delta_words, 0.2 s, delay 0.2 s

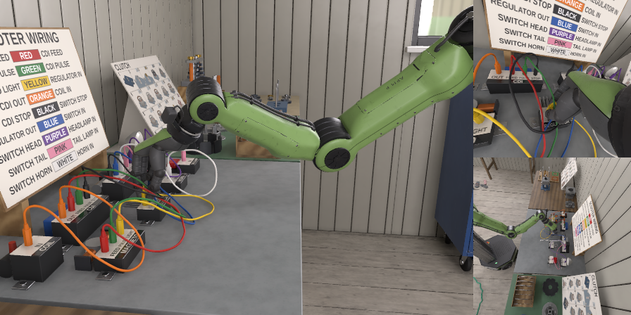R -178 307 810, -16 97 -20, -78 0 63, 3, tips 15 34 124, 16 60 125, 7 44 70, -10 41 63. Base. Camera 358, 0 28 96, 100 0 0

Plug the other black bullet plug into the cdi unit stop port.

R left 1 tipaway 0 open 6t500495500i499505500m499500506r500500505 B500500500
